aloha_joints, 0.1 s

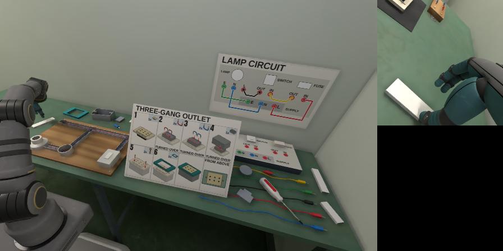R joints -29 34 12 70 18 46 -43, 466 400 62, 1 1 -100, 32 95 2, 43, tips 13 12 104, 18 67 105, 3 67 105. Torso joints 383. Base. Camera -103 -515 600, 80 15 -58, 24 -97 8
[-0.509, 0.587, 0.218, 1.216, 0.321, 0.809, -0.752, 0.53, 0.013, 0.012, 0.104, 0.018, 0.067, 0.105, 0.003, 0.067, 0.105, 0.383, 0.000, 0.000, 0.000]

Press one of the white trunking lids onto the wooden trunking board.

[-0.487, 0.620, 0.243, 1.289, 0.346, 0.714, -0.810, 0.53, 0.013, 0.011, 0.104, 0.018, 0.068, 0.105, 0.003, 0.067, 0.105, 0.383, 0.000, 0.000, 0.000]
